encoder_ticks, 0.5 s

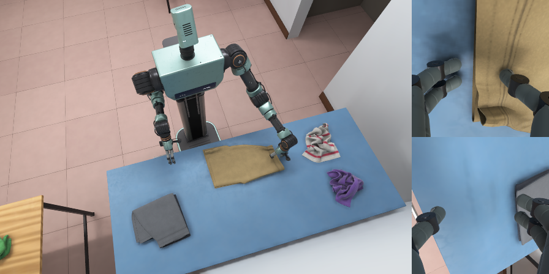R joints -37 -5 142 -5 -80 5, 312 -241 972, 42 -5 -91, 89 -14 42, 85, tips 0 -52 146, 12 51 147, -12 50 147. L joints 19 24 58 27 -81 77, 491 425 818, 0 -7 -100, -1 -100 7, 45, tips 0 32 145, 12 -30 146, -12 -31 146. Torso joints 855. Base. Camera 830 -148 2301, -39 10 -91, 33 94 -4
1626,1992,3668,1991,1139,2100,85,0,-52,146,12,51,147,-12,50,147,2263,2315,2713,2350,1132,2921,45,0,32,145,12,-30,146,-12,-31,146,855,0,0,2048

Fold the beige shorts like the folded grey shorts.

1628,1989,3667,1989,1136,2098,85,0,-52,146,12,50,147,-12,51,146,2263,2310,2709,2345,1136,2921,36,0,27,145,12,-25,146,-12,-26,146,854,0,0,2048
